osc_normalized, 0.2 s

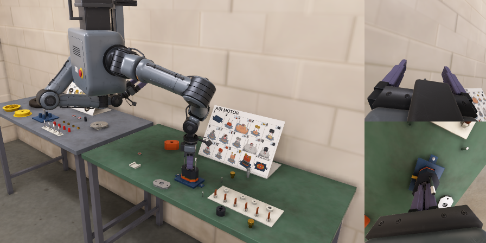R 313 -319 935, 0 0 -100, -63 -78 -1, 7. L 328 233 1246, 86 0 51, 0 -100 0, 94. Base. Camera -401 -1396 1640, 49 80 -35, 85 -52 2

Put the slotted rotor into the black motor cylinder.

[0.002, 0.005, -0.001, 0.006, 0.001, 0.001, 0.53, 0.000, 0.000, 0.000, 0.000, 0.000, 0.000, -1.00, 0.000, 0.000, 0.000]
